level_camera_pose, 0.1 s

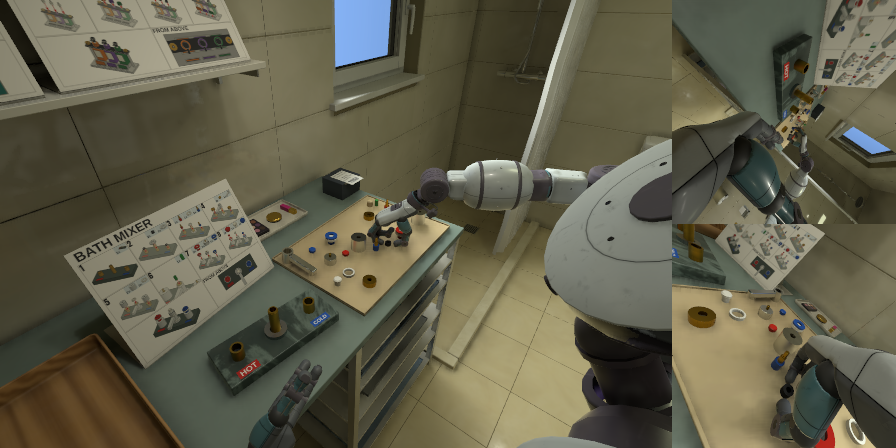R 164 697 905, 0 100 0, -98 0 21, 15, tips 25 33 133, 26 83 135, 8 54 93. L -59 532 334, 51 -52 68, 4 -78 -63, 119, tips 21 14 152, 30 -130 154, 6 -130 154. Base. Camera 1504, -1 56 83, 100 1 0
R541674476500600500402500521015t500500500i500500500m500500500 L485633333551448568504422437119t500500500i500500500m500500500 B500500500

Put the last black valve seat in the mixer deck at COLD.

R541674476500600500402500522009t500504500i500497501 L485633334
